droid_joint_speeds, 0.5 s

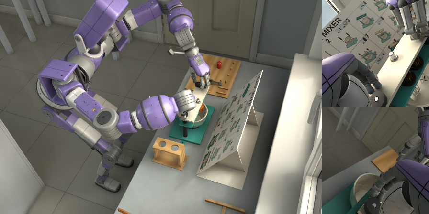R joints 127 31 -78 67 122 -89 -68, 572 -92 166, 1 1 -100, -29 96 1, 33, tips 15 22 125, 24 69 126, 6 71 125, -10 41 66. L joints 144 45 -101 106 83 -58 36, 572 91 168, 1 0 -100, -87 50 -1, 36, tips 15 -21 124, 24 -72 125, 6 -72 125, -10 -41 66. Torso joints 294. Base. Camera 930 -969 1287, -31 59 -75, 92 38 -8

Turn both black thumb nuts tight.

[0.02, -0.20, -0.02, -0.32, 0.03, -0.32, -0.46, 0.88, 0.001, 0.000, -0.001, 0.000, -0.002, -0.002, 0.000, -0.012, -0.001, 0.000, 0.000, 0.000, -0.01, 0.00, 0.00, 0.00, -0.01, 0.01, 0.00, 0.63, 0.000, 0.000, 0.000, 0.000, 0.000, 0.000, 0.000, 0.000, 0.000, 0.000, 0.000, 0.000, 0.004, 0.000, 0.000, 0.000]
